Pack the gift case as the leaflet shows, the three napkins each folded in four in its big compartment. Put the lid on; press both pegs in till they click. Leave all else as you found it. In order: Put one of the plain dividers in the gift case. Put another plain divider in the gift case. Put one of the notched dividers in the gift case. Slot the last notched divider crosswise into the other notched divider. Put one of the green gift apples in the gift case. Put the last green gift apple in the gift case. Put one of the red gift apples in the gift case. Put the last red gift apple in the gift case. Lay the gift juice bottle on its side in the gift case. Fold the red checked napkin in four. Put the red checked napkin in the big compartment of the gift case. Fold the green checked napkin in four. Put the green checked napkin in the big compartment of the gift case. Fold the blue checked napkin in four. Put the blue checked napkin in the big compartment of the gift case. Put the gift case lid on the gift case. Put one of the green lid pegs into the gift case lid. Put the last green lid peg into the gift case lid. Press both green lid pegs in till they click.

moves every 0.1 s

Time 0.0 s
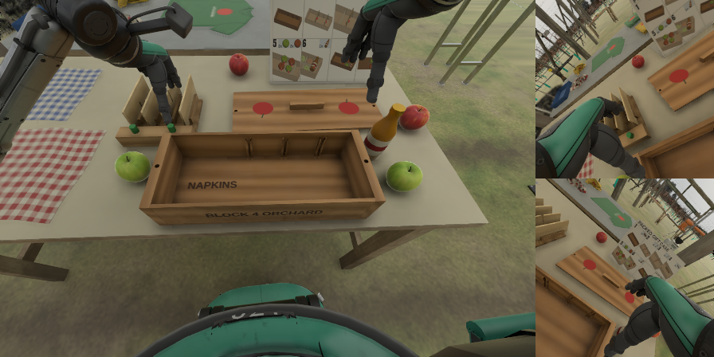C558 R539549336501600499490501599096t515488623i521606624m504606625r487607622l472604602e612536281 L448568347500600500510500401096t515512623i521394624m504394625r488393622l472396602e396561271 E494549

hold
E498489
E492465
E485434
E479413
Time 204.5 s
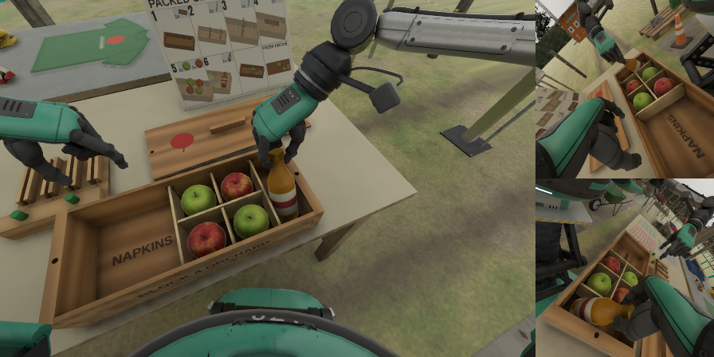C557 R503577311500600500407499463010t518529624i516563626m507545563r490543556l478542551e597522284 L426568301500600500408500462047t516496625i515410626m506457575r490460566l478461560e371525218 E503549

R496504509
R496504509
R496505509
R496505509
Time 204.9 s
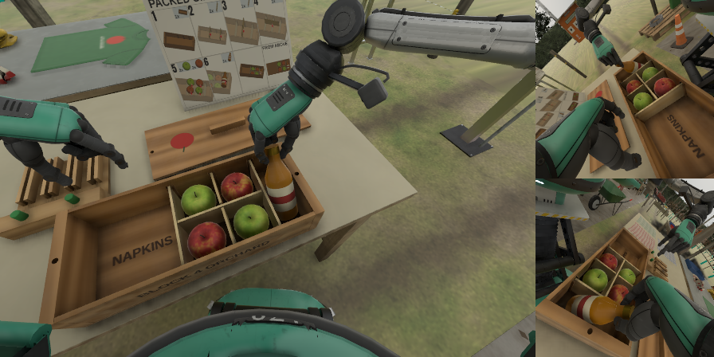C557 R502578315500600500407499463010t517529624i516563626m507545563r490543556l478542551e594523286 L426568301500600500408500462047t516496625i515410626m506457575r490460566l478461560e371525218 E503549

R497506509
R497506508
R497506508
R496507507
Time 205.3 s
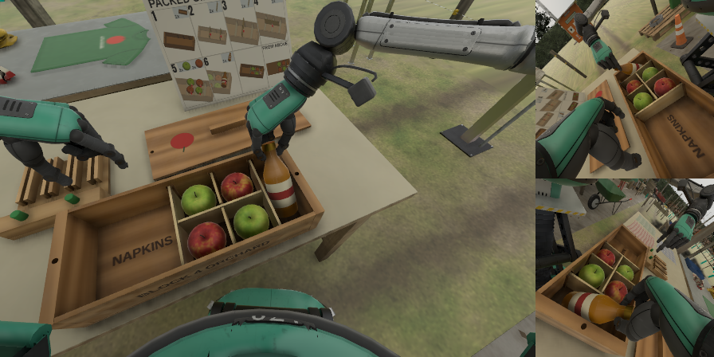C557 R500580319499600500407499463010t516529624i516563626m507545563r490543556l478542551e592525288 L426568301500600500408500462047t516496625i515410626m506457575r490460566l478461560e371525218 E503549

R497507507
R497507507
R497508507
R497508506
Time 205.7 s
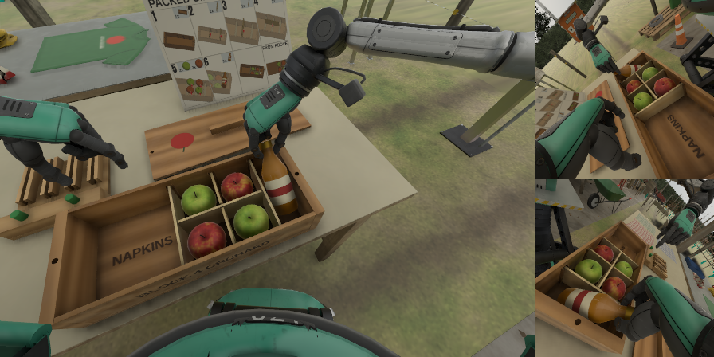C557 R499583322499600500407499463010t515529624i516563626m507545563r490543556l478542551e589527290 L426568301500600500408500462047t516496625i515410626m506457575r490460566l478461560e371525218 E503549

R498507506
R498505504
R499502502
hold
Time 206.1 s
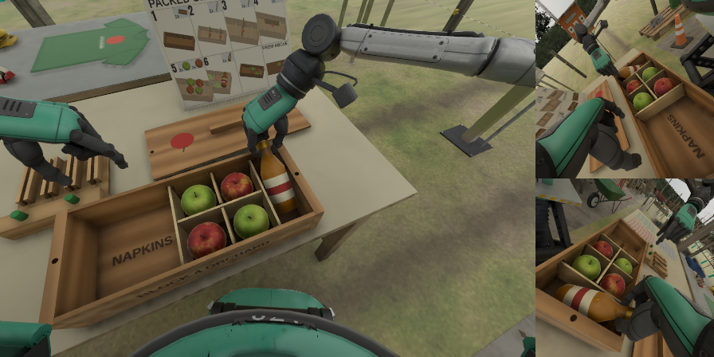C557 R498585324500600500407499463010t515529624i516563626m507545563r490543556l478542551e587528291 L426568301500600500408500462047t516496625i515410626m506457575r490460566l478461560e371525218 E503549

hold
Rt503521493
hold
R501501498
R501501497
R501502496
R501503496501499500500
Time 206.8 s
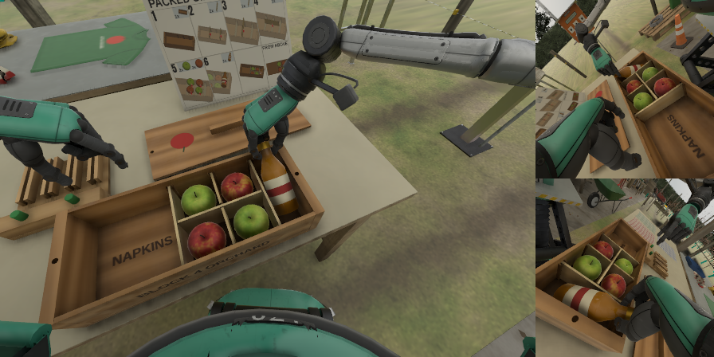C557 R498586323500600500407499463010t515529624i517563626m507545563r490543556l478542551e588528290 L426568301500600500408500462047t516496625i515410626m506457575r490460566l478461560e371525218 E503549

R501503496
R502503496t504521493
R502503496500500499500
R502503496e502497499
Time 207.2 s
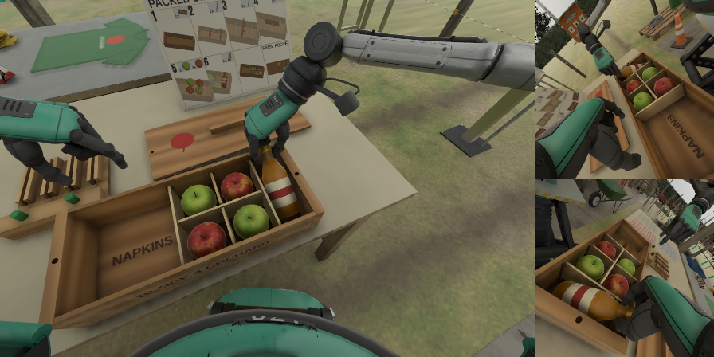C557 R499587322500600500408500462010t516529624i517563626m507545563r490543556l478542551e589528290 L426568301500600500408500462047t516496625i515410626m506457575r490460566l478461560e371525218 E503549

R501503497e500497500
R501504497
R501504497
R502504496
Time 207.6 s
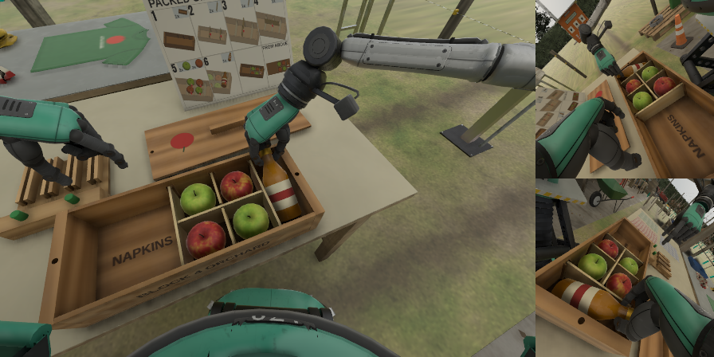C557 R499588321501600500408501462010t516529624i516563626m507545563r490543556l478542551e589528290 L426568301500600500408500462047t516496625i515410626m506457575r490460566l478461560e371525218 E503549

R502504496
R501503496
R501503497
R501503497
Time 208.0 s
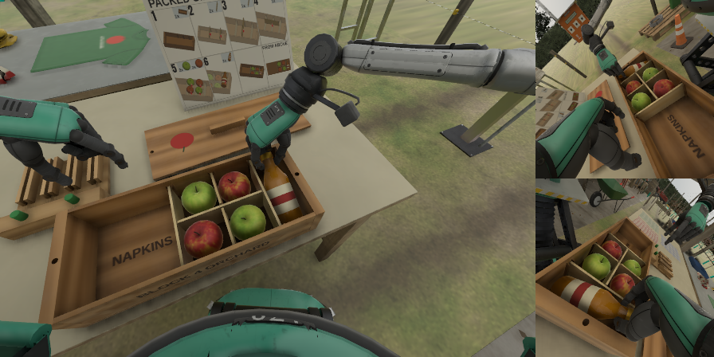C557 R499590319501600500408501462010t517529624i517563626m507545563r490543556l478542551e590528289 L426567301500600500408500462047t516496625i515410626m506457575r490460566l478461560e371525218 E503549

R501503497
R501503497
R501502498
R501501498
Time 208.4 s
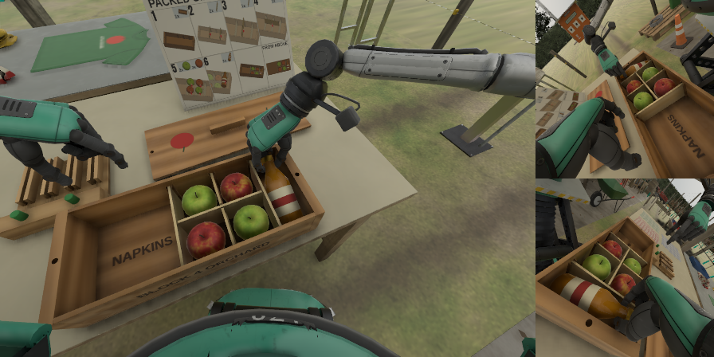C557 R500591319500600500408501462010t517529624i517563626m507545563r490543556l478542551e591529289 L426567301500600500408500462047t516496625i515410626m506457575r490460566l478461560e371525218 E503549

hold
hold
hold
hold
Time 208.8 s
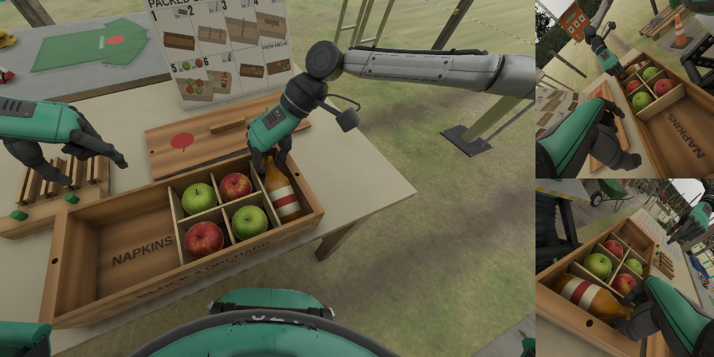C557 R500591318500600500408501462010t517529624i517563626m507545563r490543556l478542551e591529289 L426567301500600500408500462047t516496625i515410626m506457575r490460566l478461560e371525218 E503549

R500500499
R500501499
hold
R501502499500500501500
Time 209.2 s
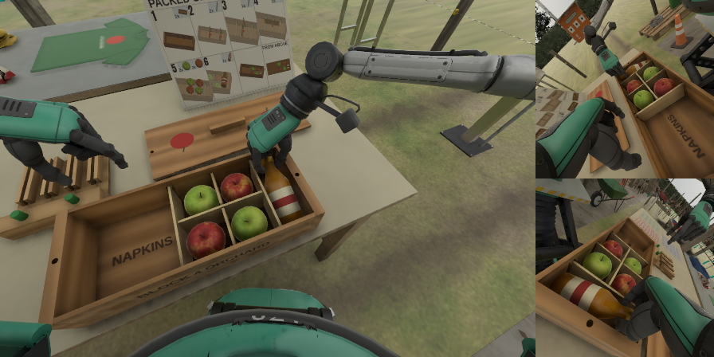C557 R500592318500600500408501462010t517529624i517563626m507545563r490543556l478542551e591529289 L426568301500600500408500462047t516496625i515410626m506457575r490460566l478461560e371525218 E503549

R501502498
R501503498
R500502498
R500502498
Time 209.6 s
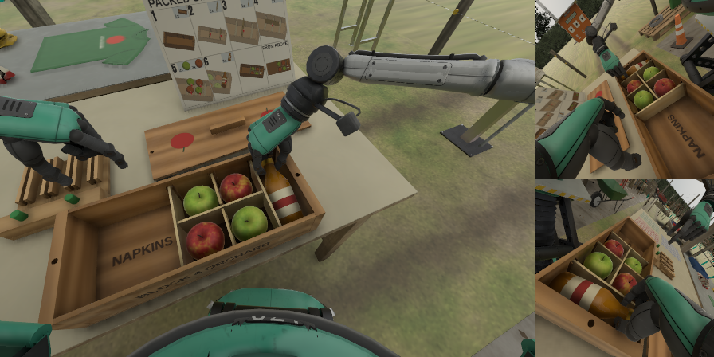C557 R500593318500600500408500462010t516529624i516563626m507545563r490543556l478542551e591530288 L426568301500600500408500462047t516496625i515410626m506457575r490460566l478461560e371525218 E503549

R501502498
R501502498
R501502498
R501498499
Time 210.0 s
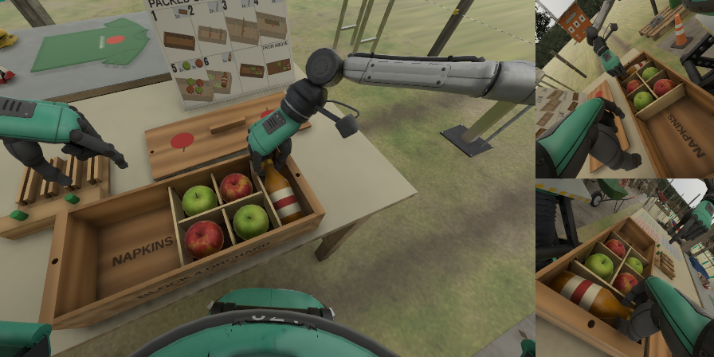C557 R500593318500600500408500462010t516529624i516563626m507545563r490543556l478542551e591530288 L426568301500600500408500462047t516496625i515410626m506457575r490460566l478461560e372525218 E503549

hold
hold
hold
hold
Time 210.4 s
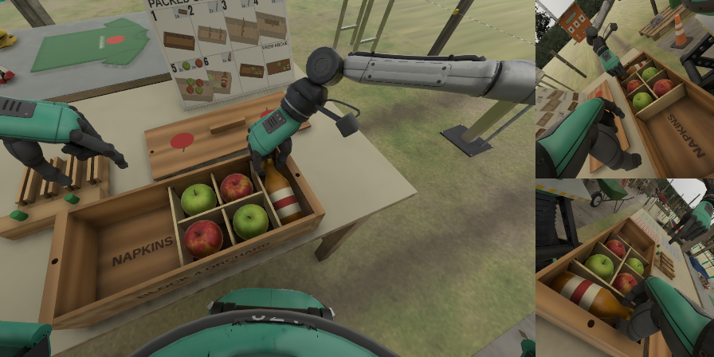C557 R500593318500600500408500462010t516529624i516563626m507545563r490543556l478542551e591530288 L426568301500600500408500462047t516496625i515410626m506457575r490460566l478461560e371525218 E503549

hold
R501500499t502515496i501485495
Rt501504499i500496499
Rt500499500i500501500
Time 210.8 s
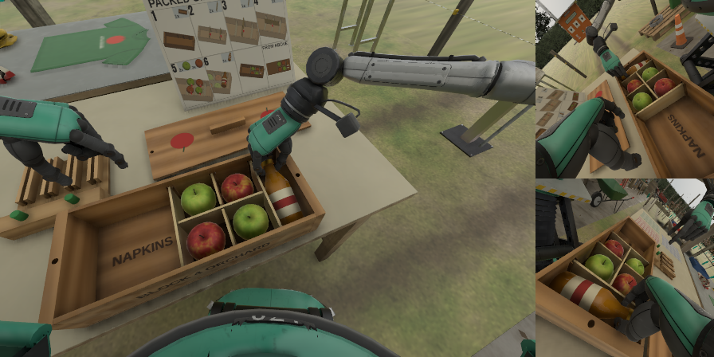C557 R500593318500600500408500462011t516528624i515563626m507545563r490543556l478542551e591530288 L426568301500600500408500462047t516496625i515410626m506457575r490460566l478461560e371525218 E503549

Rt501499500i501501500
Rt501498500i501501500
Rt501497500i501501500
Rt501496500i500502500
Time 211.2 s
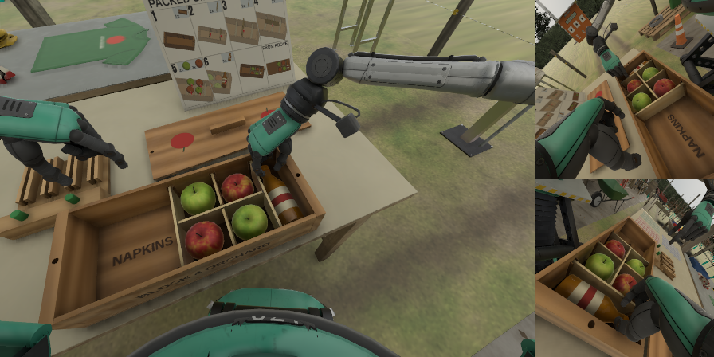C557 R500593317500600500408500462012t516529624i517565626m507545563r490543556l478542551e591530289 L426568301500600500408500462047t516496625i515410626m506457575r490460566l478461560e371525218 E503549

Rt501495501
Rt501494501
hold
Rt501494500
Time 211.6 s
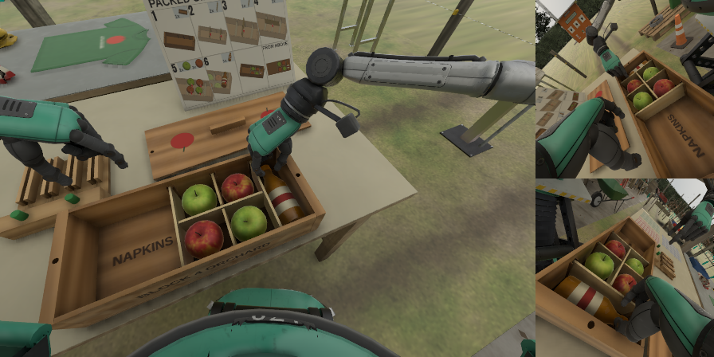C557 R500593317500600500408500462013t516528624i516566626m507545563r490543556l478542551e592530289 L426568301500600500408500462047t516496625i515410626m506457575r490460566l478461560e372525218 E503549

Rt501493500
hold
Rt500492501
Rt500492501
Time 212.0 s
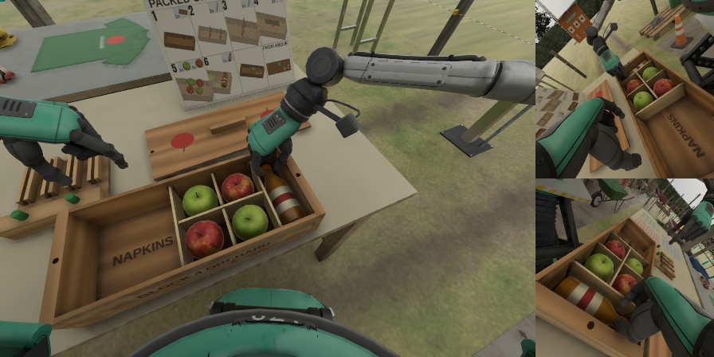C557 R500593317500600500408500462013t517527623i516565626m507545563r490543556l478542551e592530289 L426568301500600500408500462047t516496625i515410626m506457575r490460566l478461560e372525218 E503549

Rt500491501i499502500
R502500501i499503500
hold
Rt500491501
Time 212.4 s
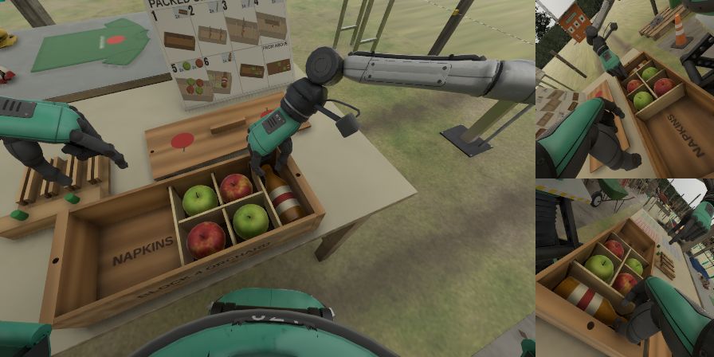C557 R500593317500600500408500462015t516526623i516566625m507545563r490543556l478542551e592530289 L426568301500600500408500462047t516496625i515410626m506457575r490460566l478461560e372525218 E503549

hold
Ri500503501
hold
Ri501503501
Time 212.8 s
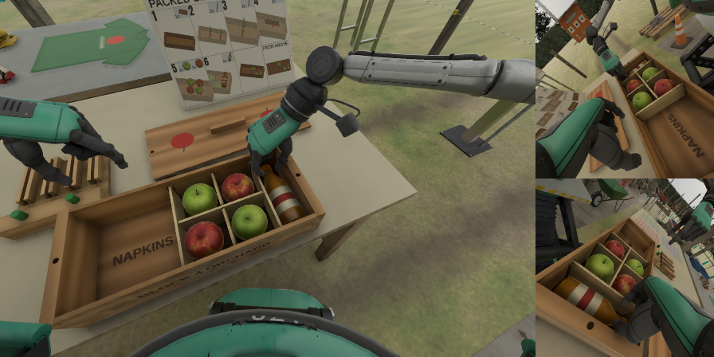C557 R500592317500600500408500462016t516525624i516566626m507545563r490543556l478542551e591530289 L426568301500600500408500462047t516496625i515410626m506457575r490460566l478461560e372525218 E503549

hold
Rt500491501
hold
hold
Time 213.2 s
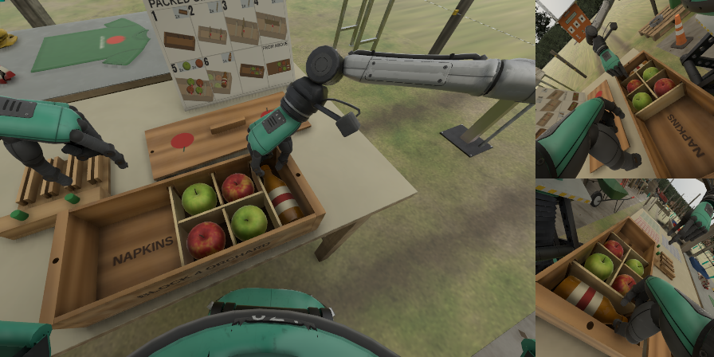C557 R500592318500600501408500462016t517524624i517566626m507545563r490543556l478542551e592530289 L426568301500600500408500462047t516496625i515410626m506457575r490460566l478461560e372525218 E503549

Rt500492501
hold
hold
Rt500493501i499503500
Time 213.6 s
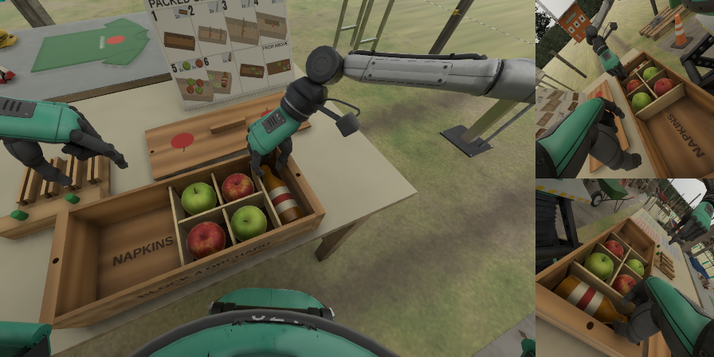C557 R500592318500600501408500462017t516524624i517566626m507545563r490543556l478542551e592530289 L426568301500600500408500462047t516496625i515410626m506457575r490460566l478461560e372525218 E503549

hold
hold
hold
Rt500494500
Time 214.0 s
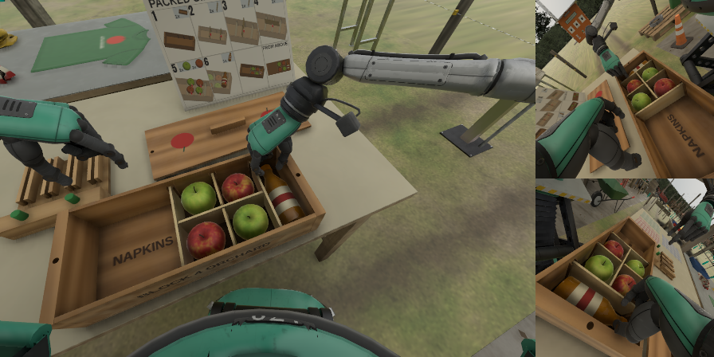C557 R500592318500600501408500462017t516524624i516567625m507545563r490543556l478542551e591530289 L426568301500600500408500462047t516496625i515410626m506457575r490460566l478461560e372525218 E503549

hold
Rt499495500i499502500m500499503r500499502l500499502
Rt499499501i499501500m500499511r500497510l501497509
R502501501t499506500i500494499l501497508
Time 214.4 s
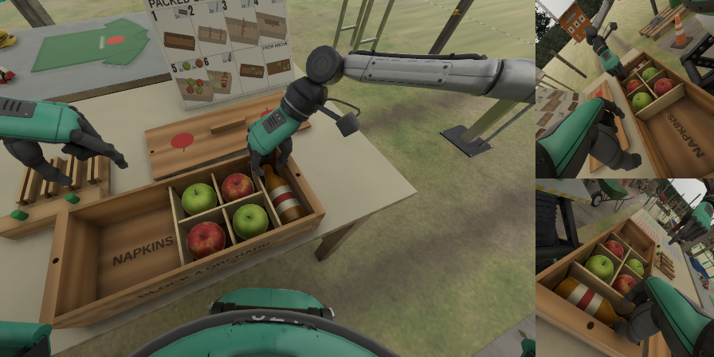C557 R500592317500600501408500462016t516525624i516567625m507543567r490541559l478540554e591530289 L426567301500600500408500462047t516496625i515410626m506457575r490460566l478461560e372525218 E503549

R501499501t500512498i501489497m500500503r500500503l501499503
R500496501t501519494i502481494m500500497r500500497l501501497
R500490500t501518494i502483494r500500497l501501497
R500484499t501512496m500500497r500500497l501501498
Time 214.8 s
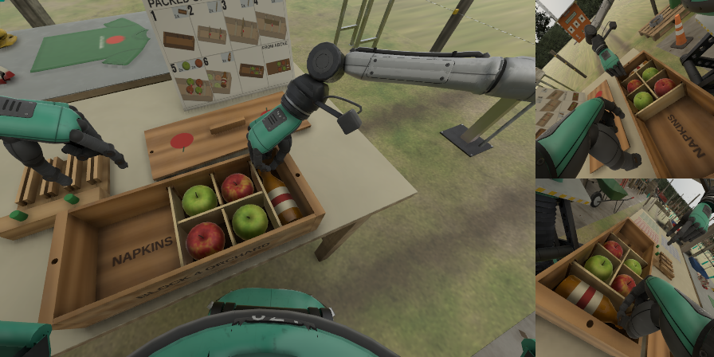C557 R500591318500600500408500462000t516540621i517551621m507543569r490540562l479540556e592529288 L426567301500600500408500462047t516496625i515410626m506457575r490460566l478461560e371525218 E503549

R500478499500501499500t499490503i498511504m499500505r500500505l500499504
R500473500t499489503i498513504m500500503r500500502l500500502
R503472500500502500500t499488503i498513503m500500502r500500502l500500502e505486496
R508474499499505500500t499496501i499504501m500500502r500500502l500500502e509486493
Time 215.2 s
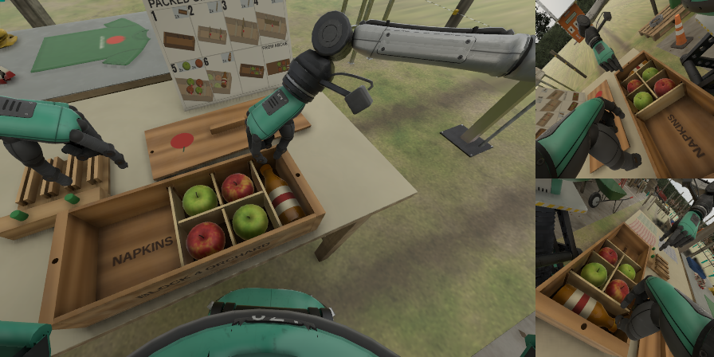C557 R500581318500600500407500463008t515531624i515563625m507543572r490540564l479540558e593525288 L426567301500600500408500462047t516496625i515410626m506457575r490460566l478461560e371525218 E503549

R515479498499509500500t500495501i500505501l500500501
R522486498500513500500t500499500i500501500l500499501
R527492498500516500500t500494500i500506500
R530495498500518500500t500499500i499502500
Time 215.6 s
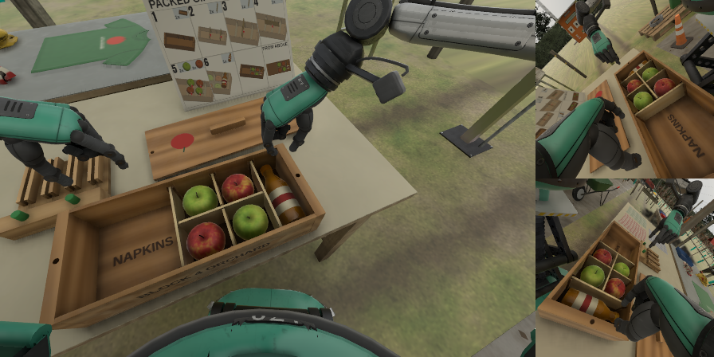C557 R508575317500600500402500479014t515527624i515567625m506543574r490540566l478539560e601522281 L426568301500600500408500462047t516496625i515410626m506457575r490460566l478461560e371525218 E503549

R531497498500519500500t500495500i499505500
R532498498500519500500t500499500i500501500e527496470
R532498498500519500500t500494500i500505500e525496469
R532497497500519500500t500498500i500502500e523498468
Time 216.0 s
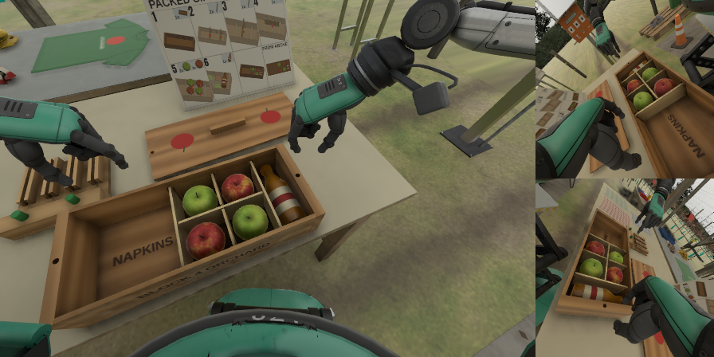C557 R521574316500600500400500505020t515523624i515571625m506543574r490540566l478539560e612521269 L426568301500600500408500462047t516496625i515410626m506457575r490460566l478461560e371525218 E503549

R532498497500519500500t500495500i500505500
R532497498500519500500t500498500i500502500
R532498497500519500500t500495500i500505500
R531497497500519500500t501498500i500502500
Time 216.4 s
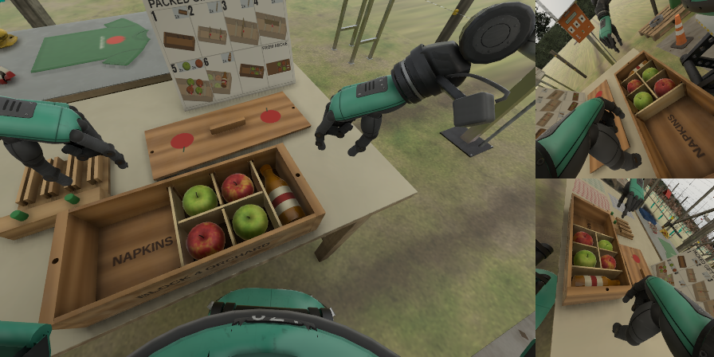C557 R533573315500600500405500532026t514518624i515576626m506543574r490540566l478539560e620522255 L426568301500600500408500462047t516496625i515410626m506457575r490460566l478461560e371525218 E503549

R531497497500519500500t501495500i500505500
R532497498499519500500t500499500i500502500
R532497498500519499500t500495500i500505500
R532497498500519499500t500493500i500506500
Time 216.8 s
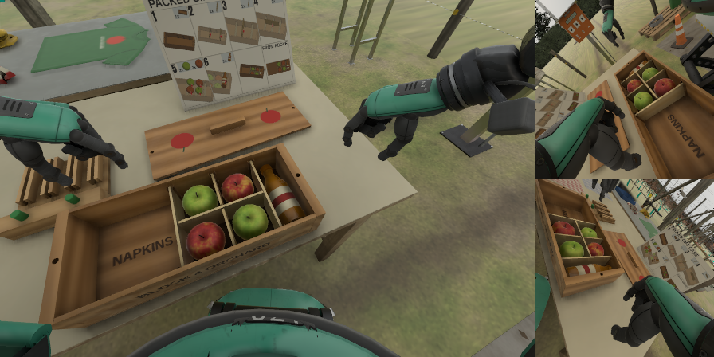C557 R546572314500600500417500556032t515515624i515580626m506543574r490540566l478539560e625525242 L426568301500600500408500462047t516496625i515410626m506457575r490460566l478461560e371525218 E503549

R529498497500517500500
R526498497500515500500
R520499498500512500500
R513499499500508500500
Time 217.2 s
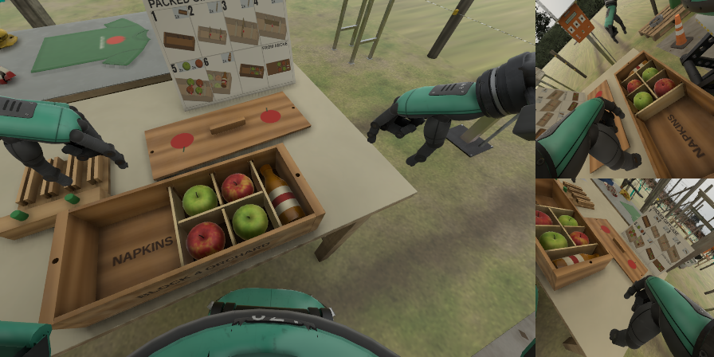C557 R556571313500600500431500572041t515509624i515585626m506543574r490540566l478539560e627528231 L426568301500600500408500462047t516496625i515410626m506457575r490460566l478461560e371525218 E503549

R507499500499504500500
R503499500500502499500
hold
hold
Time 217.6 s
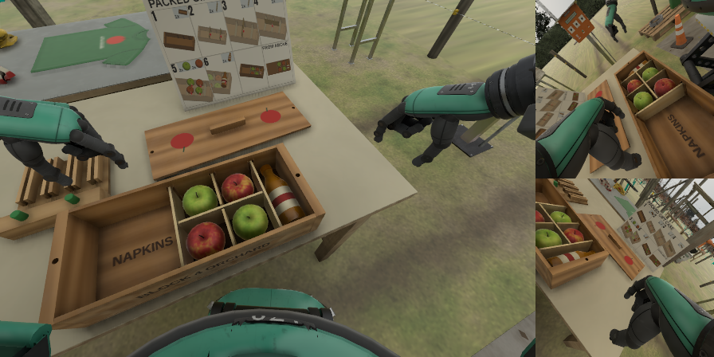C557 R558571313500600500434500575041t515509624i515585626m506543574r490540566l478539560e627529230 L426568301500600500408500462047t516496625i515410626m506457575r490460566l478461560e371525218 E503549

hold
B500501500
B498503501
B497507503
B495511505
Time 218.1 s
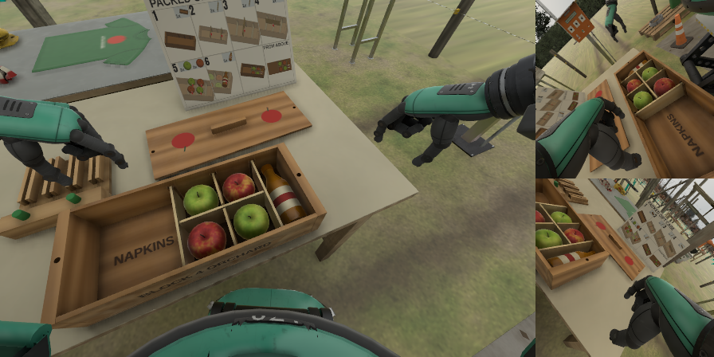C557 R558571312500600500434500575041t515509624i515585626m506543574r490540566l478539560e626529230 L425567300500600500408499462047t516496625i515410626m506457575r490460566l478461560e370525217 E503549

R498499499 B493516506
B491519507
B490523508
B488526509
